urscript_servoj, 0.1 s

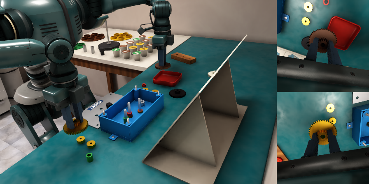R joints 101 59 -104 126 -87 83 -114, 359 -221 120, -1 0 -100, 0 100 0, 23. L joints 96 64 -98 122 -89 86 -111, 382 255 122, 0 -1 -100, -19 98 -1, 23. Torso joints 411. Base. Camera 806 -548 487, -50 72 -49, 84 54 -7
servoj([1.7642, 1.0355, -1.8178, 2.2042, -1.5246, 1.4502, -1.9867]) # right
rq_move(202) # right
servoj([1.6737, 1.1147, -1.7110, 2.1210, -1.5522, 1.5017, -1.9431]) # left
rq_move(203) # left
set_torso([0.411])
set_base([0.000, 0.000, 0.0000])

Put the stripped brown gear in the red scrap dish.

servoj([1.7651, 1.0354, -1.8170, 2.2032, -1.5235, 1.4511, -1.9878]) # right
rq_move(220) # right
servoj([1.6453, 1.2426, -1.7171, 2.1132, -1.5857, 1.4936, -2.0406]) # left
rq_move(212) # left
